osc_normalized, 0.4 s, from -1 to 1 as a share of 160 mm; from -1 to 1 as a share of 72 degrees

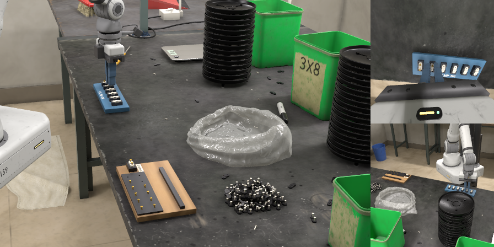R 235 427 804, 0 -1 -100, 73 -68 0, 9. Camera 919 -1003 1385, -27 87 -42, 95 31 3

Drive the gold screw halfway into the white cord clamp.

[-0.001, -0.001, -0.006, -0.001, 0.000, 0.080, 0.96]
